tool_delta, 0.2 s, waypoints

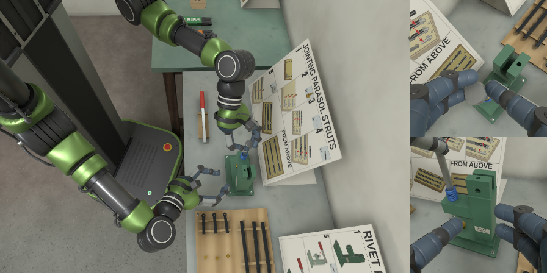R 70 756 212, 84 37 39, 42 0 -91, 32, tips 0 -25 145, 12 24 147, -12 24 147. L 151 702 304, 51 79 -34, -76 23 -61, 12, tips 0 15 145, 12 -9 145, -12 -19 147. Base. Camera 927, 3 91 42, 100 -4 0

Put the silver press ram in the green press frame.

R500500500500500500499t500500500i500500500m500500500 L491503511500500500488t500494498i500500500m500510497 B500500500
